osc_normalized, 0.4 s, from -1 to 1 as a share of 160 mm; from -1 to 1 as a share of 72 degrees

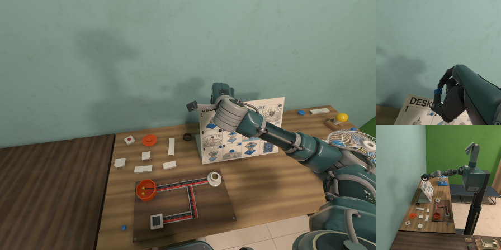R 579 -207 328, 52 -6 -85, 81 -27 52, 4, tips 17 34 106, 18 60 107, 6 45 62, -10 43 56, -22 41 51. Base. Camera 130 -19 723, 65 -12 -75, -19 -98 0

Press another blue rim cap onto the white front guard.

[-0.001, -0.117, 0.072, -0.009, -0.001, 0.020, 1.00, 0.000, 0.000, 0.000, 0.000, 0.000, 0.000, 0.000, 0.000, 0.000, 0.000, 0.000, 0.000, 0.000, 0.000, 0.000, 0.000, 0.000, 0.000]
